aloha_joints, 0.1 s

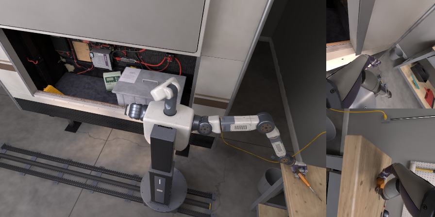R joints -25 109 -75 72 2 -23 129, 51 -927 219, -56 -51 -65, 67 -74 0, 18, tips 15 29 124, 23 60 125, 6 64 124, -10 43 56, -22 42 51. L joints 38 27 -90 134 22 -57 112, 212 -129 203, -50 -68 -53, -86 34 38, 92, tips 15 7 125, 21 -100 126, 4 -100 125, -13 -101 121, -28 -99 105. Torso joints 720. Base. Camera -754 -139 1536, 65 15 -74, 24 -97 2
[0.669, 0.466, -1.565, 2.337, 0.389, -0.998, 1.947, 0.96, 0.015, 0.007, 0.125, 0.021, -0.100, 0.126, 0.004, -0.100, 0.125, -0.013, -0.101, 0.121, -0.028, -0.099, 0.105, -0.442, 1.904, -1.313, 1.263, 0.031, -0.396, 2.256, 0.18, 0.015, 0.029, 0.124, 0.023, 0.060, 0.125, 0.006, 0.064, 0.124, -0.010, 0.043, 0.056, -0.022, 0.042, 0.051, 0.720, 0.000, 0.000, 0.000]

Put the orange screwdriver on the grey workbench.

[0.669, 0.466, -1.565, 2.336, 0.389, -0.999, 1.947, 0.95, 0.015, 0.007, 0.124, 0.021, -0.099, 0.126, 0.004, -0.101, 0.125, -0.013, -0.101, 0.122, -0.029, -0.101, 0.104, -0.436, 1.902, -1.316, 1.260, 0.024, -0.390, 2.262, 0.22, 0.015, 0.027, 0.124, 0.023, 0.063, 0.125, 0.007, 0.066, 0.124, -0.010, 0.044, 0.056, -0.021, 0.042, 0.051, 0.720, 0.000, 0.000, 0.000]
